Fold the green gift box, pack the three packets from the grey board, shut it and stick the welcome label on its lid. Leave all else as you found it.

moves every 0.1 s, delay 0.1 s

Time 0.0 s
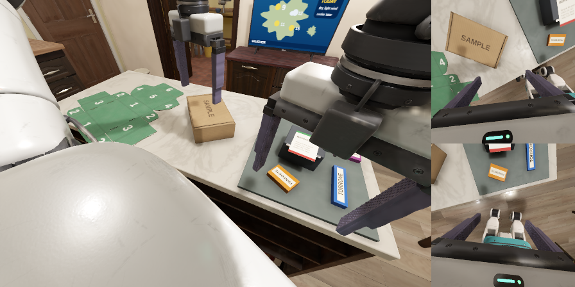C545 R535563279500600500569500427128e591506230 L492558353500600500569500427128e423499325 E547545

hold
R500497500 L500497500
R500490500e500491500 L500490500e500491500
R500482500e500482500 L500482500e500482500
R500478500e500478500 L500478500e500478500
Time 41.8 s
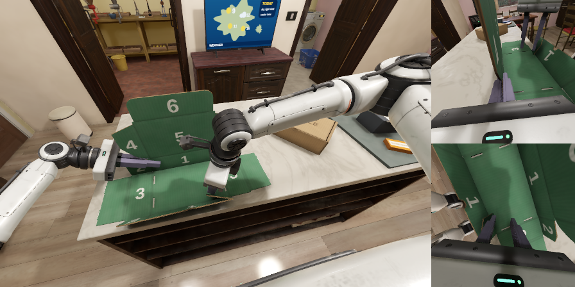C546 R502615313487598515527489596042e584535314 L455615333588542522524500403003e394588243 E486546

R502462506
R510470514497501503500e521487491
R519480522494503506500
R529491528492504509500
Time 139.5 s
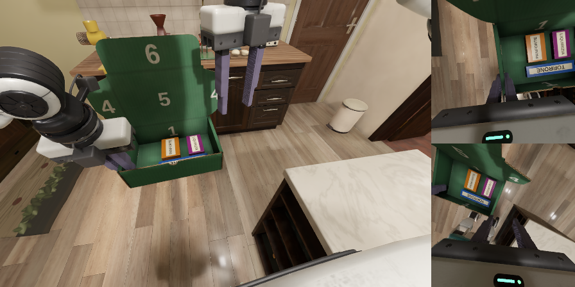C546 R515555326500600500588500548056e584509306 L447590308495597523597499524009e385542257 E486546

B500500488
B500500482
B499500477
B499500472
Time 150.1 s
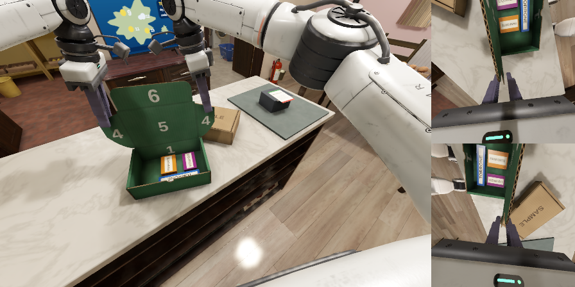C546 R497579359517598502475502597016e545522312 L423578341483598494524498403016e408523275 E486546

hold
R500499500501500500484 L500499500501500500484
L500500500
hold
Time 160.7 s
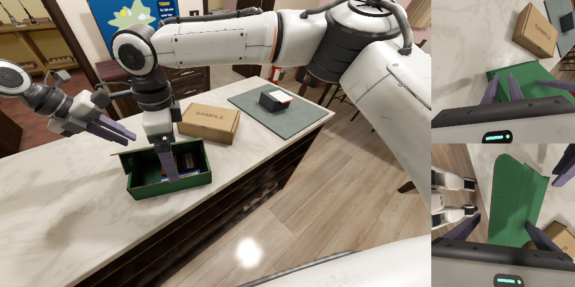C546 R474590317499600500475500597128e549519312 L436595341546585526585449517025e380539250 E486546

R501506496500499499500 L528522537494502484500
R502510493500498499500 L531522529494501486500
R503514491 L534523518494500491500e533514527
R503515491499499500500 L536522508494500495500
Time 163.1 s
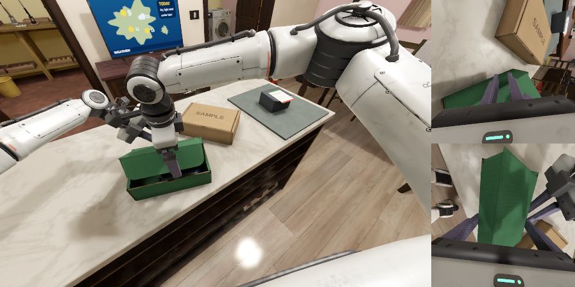C546 R471600330495598520474480594128e548521312 L464612354567573512569432526025e403554273 E486546

R498503508
R498508505502500501500
R499514504503500501500
R500517502503500501500
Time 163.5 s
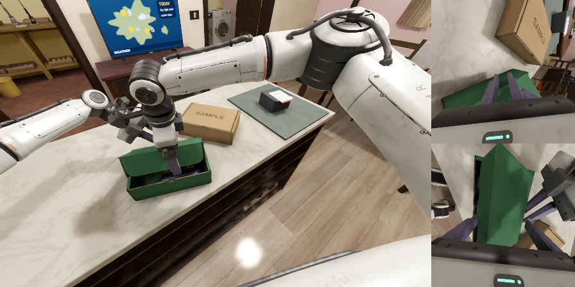C546 R470603332494597522474477594128e548522313 L464612354567573512569432526025e403554273 E486546

R500516501502500501500
R500511501 L497496500
R500505501501500500500 L489489501
L484480499
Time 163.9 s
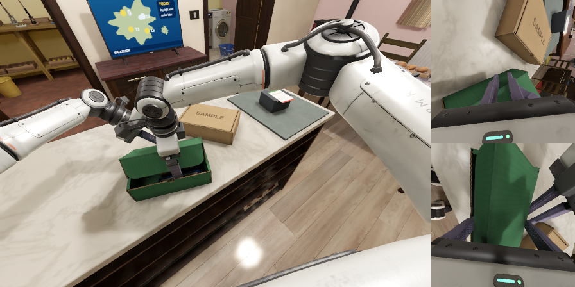C546 R470608333493597524474475593128e548525313 L463611354568573511569432526025e403554273 E486546

L484476493500500502500
L486470486501500505500
L488463477502501507500e473474479
L489459473503501507500e472470476
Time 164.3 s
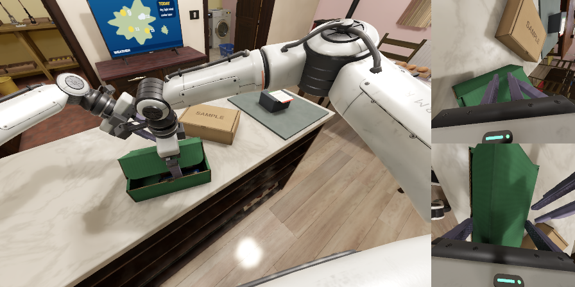C546 R470608333493597525474474593128e547525313 L456600349564576512572435525025e397549269 E486546

L489461472503501507500
L492470476502501506500
L496482481501500504500
L501495480500500502500
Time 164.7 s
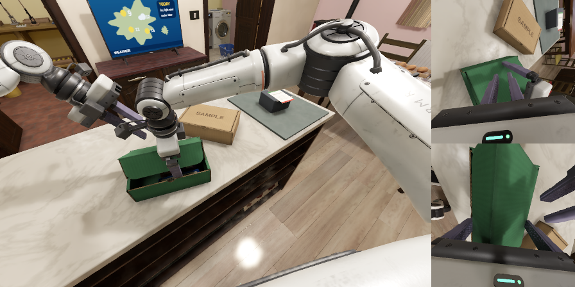C546 R470608333493597525474474593128e547525313 L452585338556581516578442522025e387538259 E486546

L506503474
L508507470
L507507472
L505506480
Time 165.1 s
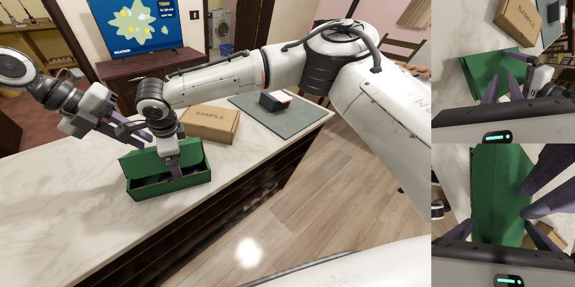C546 R470608333493597525474474593128e547525313 L454586327555582516579442522025e381537252 E486546

L504505489e497499495
Le500498500
hold
hold
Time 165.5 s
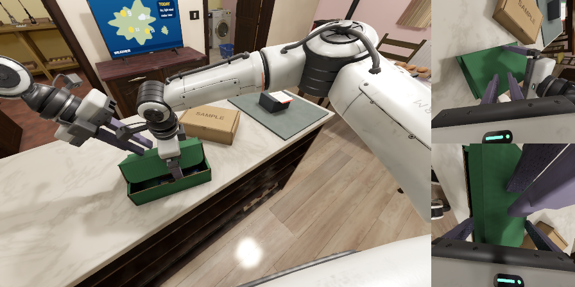C546 R470609333493597525473474593128e547525313 L455587324555582517579442522025e379538248 E486546

L502505496499499500500
L503509493499497500500
L504513490499496500500
L505516489498495499500
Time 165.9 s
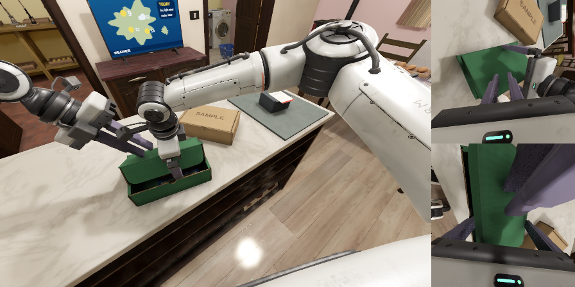C546 R470610333493596526473474593128e547525313 L455588323554582519578443524024e378538247 E486546

L505518489498496499500
L504518491
L503516492
R499496500 L502513494499500500500
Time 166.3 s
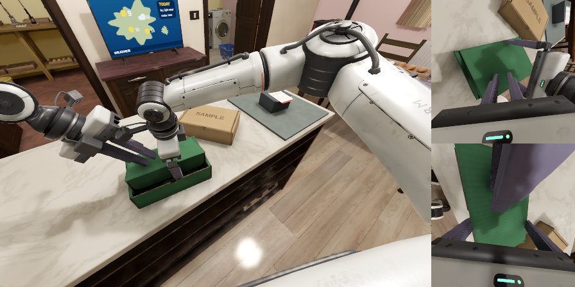C546 R470610333493596525474474593128e547525313 L457594319554582521577442528024e377539244 E486546

R499491499 L501510496
R500485497 L501508498
R501478495 L501508498
R501473494 L501509498
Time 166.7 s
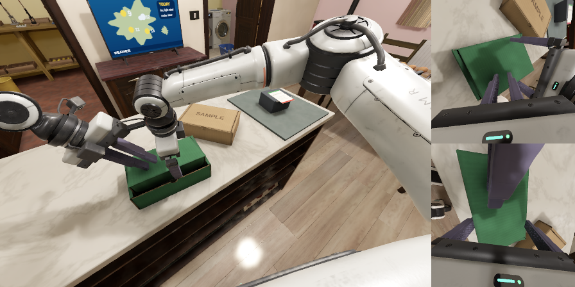C546 R470606331493597525474474593128e548524313 L457596318554582521576442528024e376541243 E486546

R501471494e505484496 L501510497
R501471494e505482495 L501511497
R500475496 L501511496
R500482497 L502509497
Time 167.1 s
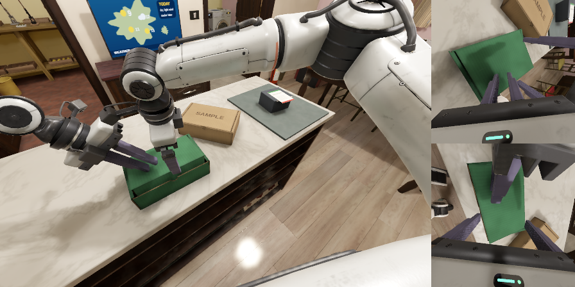C546 R471594329493596526474474593128e549517312 L457598317554582521577442528024e376541243 E486546

R501492497 L501508499499500500500
L501510499e500499501
L500512499
L500511499
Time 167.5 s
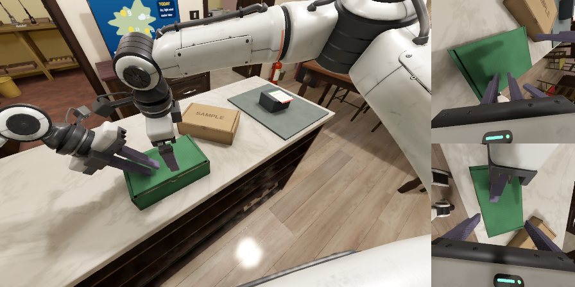C546 R471590328493597525474474593128e550515311 L458602317554582520577442529025e376542243 E486546

L500508500
hold
hold
R511498508503500501500 L500496499500496500493
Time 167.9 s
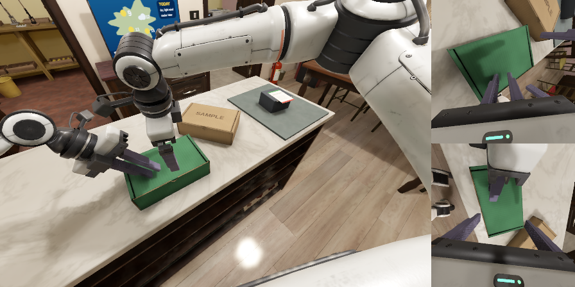C546 R471590328493597525474474593128e550515311 L458604317554582520577442529024e376543243 E486546

R524494516506501501500 L501491498500491500500
R536491523508502502500 L501487498500489500500
R542490527510501502500e544491498 L498486498500489500500
R545490529511501502500e546491495 L495489498499491502500
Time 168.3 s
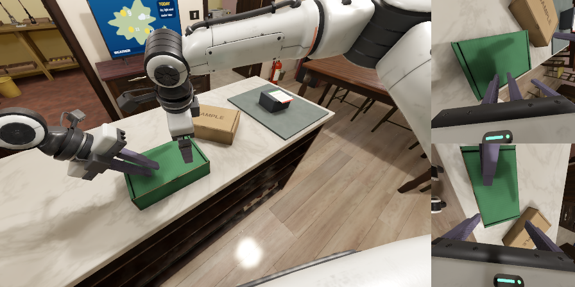C546 R483588336491594534476465591128e560514312 L458600316551582527572443538017e375541241 E486546

R545489529511502502500e546495493 L491491498497493504500
R545492528511502502500e545499491 L487494497494496508500
R545495529511502501460 L484496496492498512500
R546497529510502501460 L482496496491500514500
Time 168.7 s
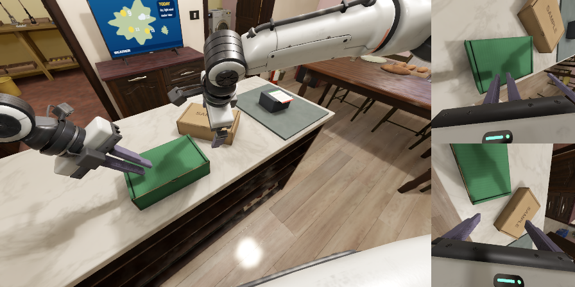C546 R502584348489586550480449584128e581511309 L453597314541588526573452548017e375537240 E486546

R546500529510501502460 L480496496491500515500
R546501529511501502500 L479496496491500515500
R546501528511502502500e539514482 L478496496491500514500
R545501528511502501460e538514480 L478496496490500514500
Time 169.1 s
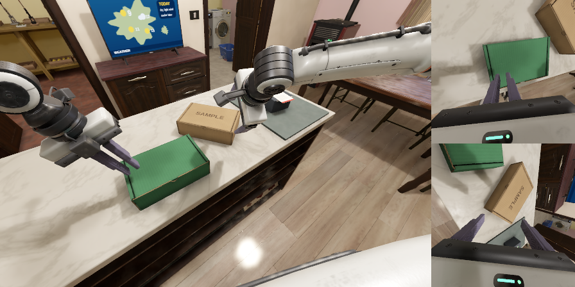C546 R522584361488577563483436575095e600517303 L444595313520597514581476553017e379531247 E486546

R545501528511502501460e536518479 L479495496491500514500
R546501528511502502462e534520477 L483496497493500511500
R546501528511502502500e531520476 L487497497495500508500
R546500528511502502500e528520475 L493499498497500505500
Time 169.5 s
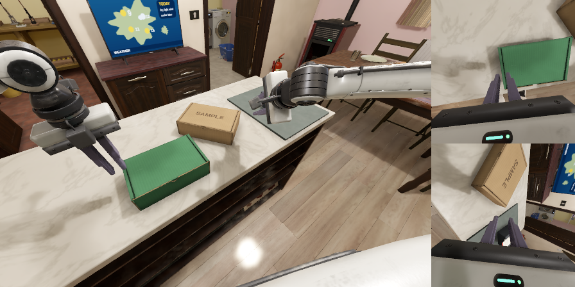C546 R542584373488565575487424564030e616524293 L436593311503600502584497555017e384526253 E486546

R546500528511501502500e523520476 L498500500
R546500528511501502500e521518476
R546500528511502502500
R546500527511502502500 L500500500
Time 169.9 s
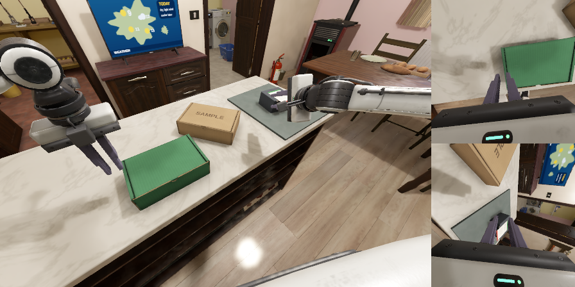C546 R562584385487551585490414550030e627532282 L435593311500600500584500555017e385525255 E486546

R546500527512502502500
R546500528512502502500
R544502528512502502500
R536508524511501502500
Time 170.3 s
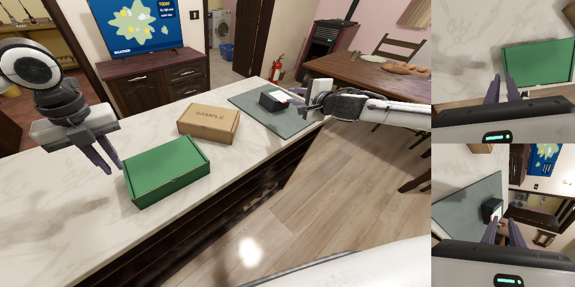C546 R583584398489536593494407535030e631539276 L435593311500600500584500555017e385525255 E486546

R525515520510501502500
R514524518509502501500
R505531516509502501500e486517521
R500530513508501502500
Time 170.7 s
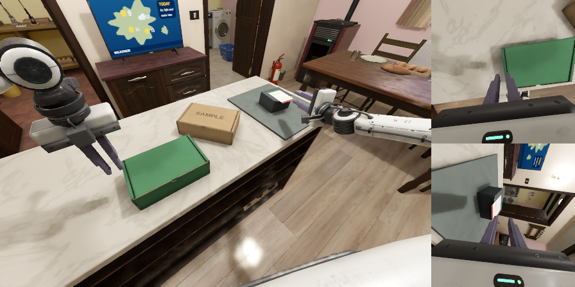C546 R593593406490522597497402522030e630544279 L435593311500600500584500555017e385525255 E486546

R498524509507500502500
R499513504
hold
hold
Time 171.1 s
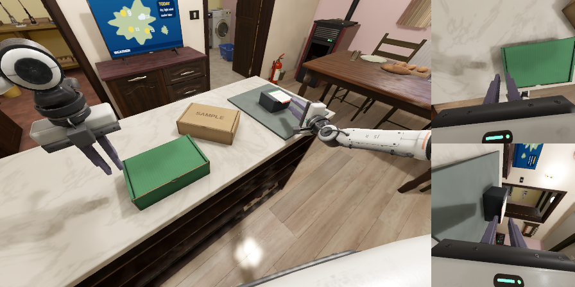C546 R592602409490514599499401514030e625551285 L435593311500600500584500555017e385525254 E486546

hold
R500501505
R499501509
R498502513
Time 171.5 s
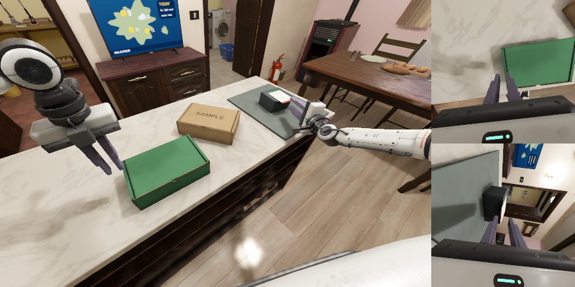C546 R592602411490514598499401514030e624551286 L435593311500600500584500555017e385525255 E486546

R498502515
R499502516
R498502515
R499502513
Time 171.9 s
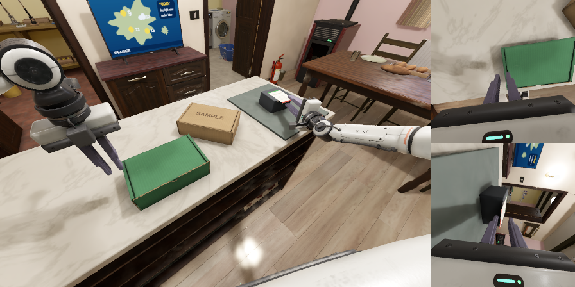C546 R592603417490514599499401514030e621553290 L435593311500600500584500555017e385525255 E486546

R499502509
R500500505
hold
hold
